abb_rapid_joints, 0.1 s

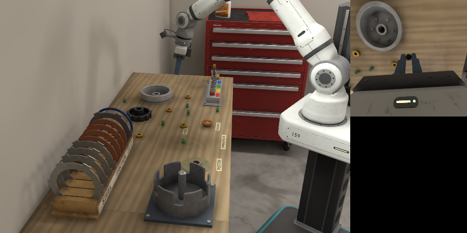R joints 86 37 90 7 45 -32, 124 -620 97, 9 -14 -99, -85 -53 0, 14. Torso joints 502. Base. Camera 1360 407 666, -69 -58 -44, -64 76 0
MoveAbsJ [85.8,37.1,89.8,6.7,44.7,-32.5], vmax, fine, tool0;
g_MoveTo 14.3;
Set_torso [502.0];
Set_base [0.0,0.0,0.0];

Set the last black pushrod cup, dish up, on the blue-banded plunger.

MoveAbsJ [90.1,33.0,97.3,7.7,42.1,-37.8], vmax, fine, tool0;
g_MoveTo 0.3;
Set_base [-0.1,0.0,0.0];
